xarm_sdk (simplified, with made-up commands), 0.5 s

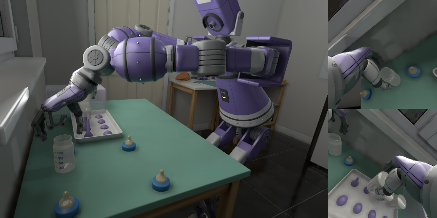R 666 -129 933, 0 0 -100, 100 1 0, 44, tips 15 15 124, 24 74 125, 6 75 125, -11 43 56. L 754 119 898, 0 -1 -100, -100 -1 0, 71, tips 15 -4 124, 24 -90 125, 6 -90 126, -10 -40 66. Base. Camera 750 676 1142, -46 -83 -30, -88 47 7
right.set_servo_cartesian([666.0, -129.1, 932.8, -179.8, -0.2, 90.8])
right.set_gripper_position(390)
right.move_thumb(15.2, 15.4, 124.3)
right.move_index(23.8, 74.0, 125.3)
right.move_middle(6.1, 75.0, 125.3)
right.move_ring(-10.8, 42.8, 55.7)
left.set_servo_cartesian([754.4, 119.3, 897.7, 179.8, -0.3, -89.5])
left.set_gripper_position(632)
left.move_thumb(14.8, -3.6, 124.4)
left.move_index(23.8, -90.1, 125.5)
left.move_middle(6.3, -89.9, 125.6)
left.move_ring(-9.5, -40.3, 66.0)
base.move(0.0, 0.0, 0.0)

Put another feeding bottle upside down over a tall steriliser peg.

right.set_servo_cartesian([666.2, -128.6, 881.5, -179.9, -0.3, 90.7])
right.set_gripper_position(257)
right.move_thumb(16.1, 29.5, 122.3)
right.move_index(23.8, 68.0, 124.3)
right.move_middle(6.1, 67.0, 123.3)
right.move_ring(-10.8, 42.8, 55.6)
left.set_servo_cartesian([754.6, 119.4, 863.8, 179.8, -0.3, -89.5])
left.set_gripper_position(635)
left.move_thumb(14.8, -3.4, 124.4)
left.move_index(23.8, -90.3, 125.4)
left.move_middle(6.3, -90.0, 125.7)
left.move_ring(-9.6, -40.5, 65.4)
base.move(0.1, 0.0, 0.0)
